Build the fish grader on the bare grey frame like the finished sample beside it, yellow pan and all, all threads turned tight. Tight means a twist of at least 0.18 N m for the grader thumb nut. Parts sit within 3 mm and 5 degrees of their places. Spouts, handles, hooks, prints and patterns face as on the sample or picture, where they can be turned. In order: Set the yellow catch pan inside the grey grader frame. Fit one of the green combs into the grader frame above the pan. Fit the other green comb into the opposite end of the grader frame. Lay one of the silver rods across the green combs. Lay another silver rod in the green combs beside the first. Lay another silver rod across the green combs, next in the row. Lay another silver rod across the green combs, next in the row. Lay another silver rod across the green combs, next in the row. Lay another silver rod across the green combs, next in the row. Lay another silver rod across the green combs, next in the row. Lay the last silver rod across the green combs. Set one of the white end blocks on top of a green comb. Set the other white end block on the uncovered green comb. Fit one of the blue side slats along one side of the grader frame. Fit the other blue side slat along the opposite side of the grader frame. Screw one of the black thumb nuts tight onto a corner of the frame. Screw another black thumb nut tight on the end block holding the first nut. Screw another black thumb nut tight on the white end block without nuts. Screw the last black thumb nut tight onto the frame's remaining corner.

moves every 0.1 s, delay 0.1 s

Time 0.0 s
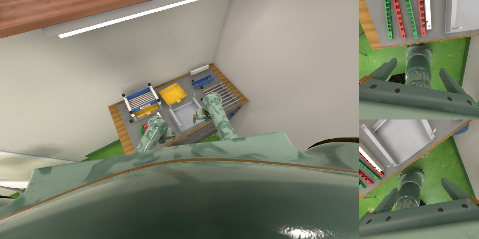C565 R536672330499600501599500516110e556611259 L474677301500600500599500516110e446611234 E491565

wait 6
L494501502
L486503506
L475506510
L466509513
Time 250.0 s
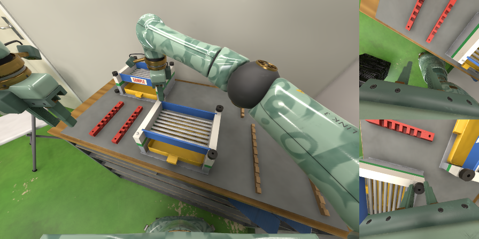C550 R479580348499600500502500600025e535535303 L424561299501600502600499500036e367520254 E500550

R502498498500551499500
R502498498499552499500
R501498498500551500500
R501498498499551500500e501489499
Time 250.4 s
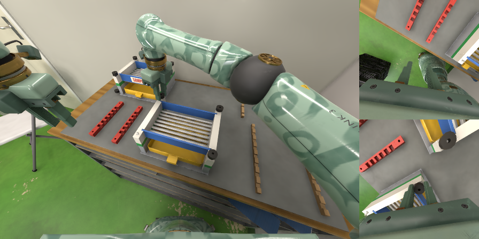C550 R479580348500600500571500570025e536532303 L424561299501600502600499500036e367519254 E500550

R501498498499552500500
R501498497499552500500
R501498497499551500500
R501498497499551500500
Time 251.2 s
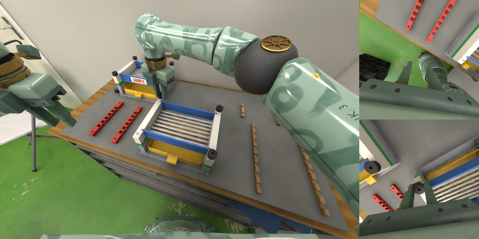C550 R480580348500600500571500429025e535524302 L424560299501600502600499500036e367519254 E500550

R500498498499548500500
R500498498499530500500
hold
hold
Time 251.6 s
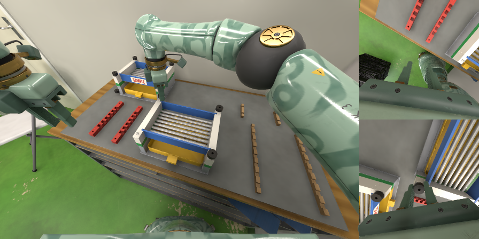C550 R480580348500600500523500403025e535522301 L424561299501600502600499500036e367519254 E500550

hold
R500498498499500500510
hold
hold
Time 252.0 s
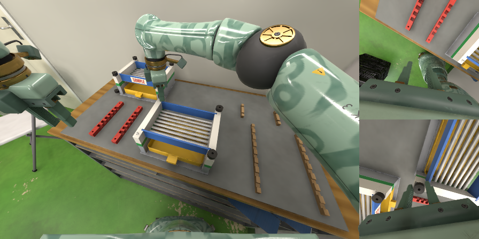C550 R479580348500600500523500403035e535522301 L424561299501600502600499500036e367519254 E500550

hold
R500500500500488500500
R500500500500466500500
R501499499500451500500
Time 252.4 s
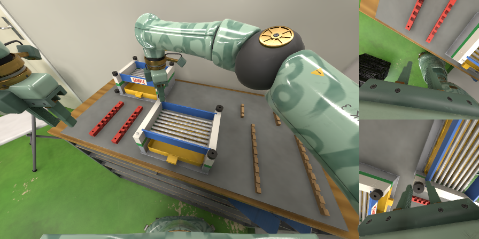C550 R479580348500600500545500411035e535523301 L424561299501600502600499500036e367520254 E500550

R501499499500446500500
R500500500500445500500
R500500500500445501500e501506502
R500500499500446501500
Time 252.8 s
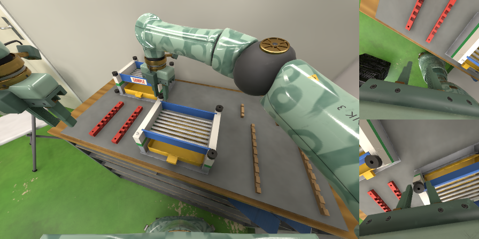C550 R479580348500600500596500472035e536527302 L424561299501600502600499500036e367519254 E500550

R501499499500446500500
R500499499500445500500
R500500500500446500500
R500500500500446500500
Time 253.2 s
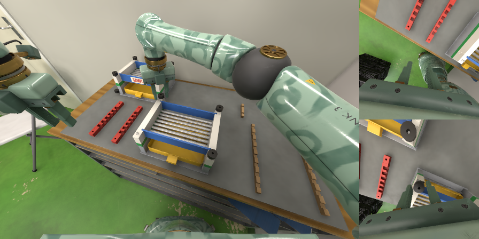C550 R479580348500600499586501551035e536531303 L424560299501600502600499500036e367519254 E500550

R500499500501445500500
R500500499501445500500
R501500499500446500500
R501500499500446500500
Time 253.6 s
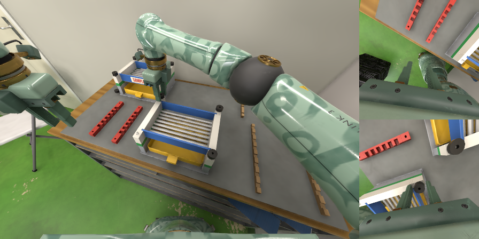C550 R480580348500600500521500598035e536534303 L424560299501600502600499500036e367519254 E500550

R500499499500446500500e499504500
R500499500500445500500
R500499500500445500500
R500500499500446500500
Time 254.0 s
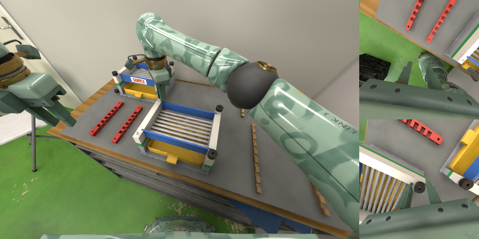C550 R480580348500600500442500582035e535537303 L424560299501600502600499500036e367519254 E500550

R500500499500446500500
R500499499500445501500
R500500500500445501500
R500500500500446500500
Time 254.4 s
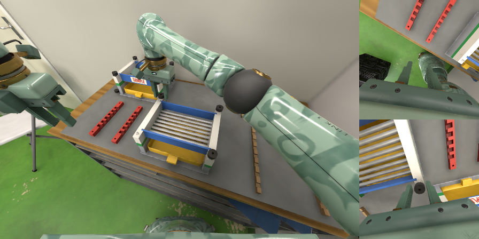C550 R479580348500600500401500513035e534540302 L424560299501600502600499500036e367519254 E500550

R500500499500446500500
R500499499501445500500
R500499499501445501500
R500500500500446501500
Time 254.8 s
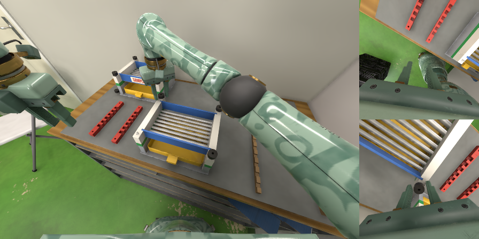C550 R479580348500600500423500436035e533543302 L424560299501600502600499500036e367519254 E500550

R500500500500446500500
R500500499500458500500
R500499499500479500500
hold
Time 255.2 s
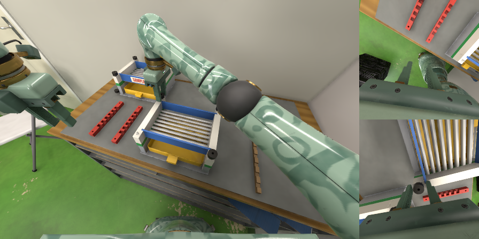C550 R479580348500600500471500404035e531545301 L424560299501600502600499500036e367519254 E500550

hold
R500499500500501500484
hold
hold
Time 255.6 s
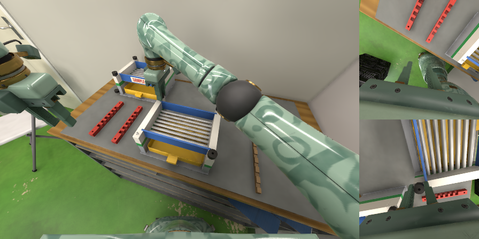C550 R479580348500600500471500404025e531545301 L424560299501600502600499500036e367519254 E500550

hold
R500499499500512500493
R500499499500534500504
R500499499500550500500e505493502
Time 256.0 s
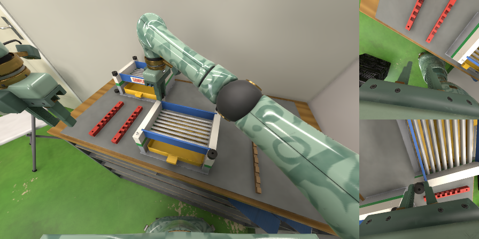C550 R480580348500600500450500414025e532544301 L424560299501600502600499500036e367519254 E500550

R500499499500554500500
R500499499500554500500
R500499499500555500500
R500499500500555500500
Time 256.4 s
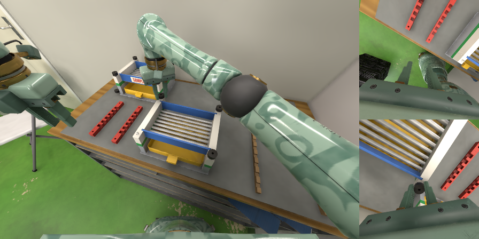C550 R479580348500600500402500478025e534541302 L424560299501600502600499500036e367519254 E500550

R501499500500555499500
R501499500500555499500
R501499500500555499500
R501499500500555499500
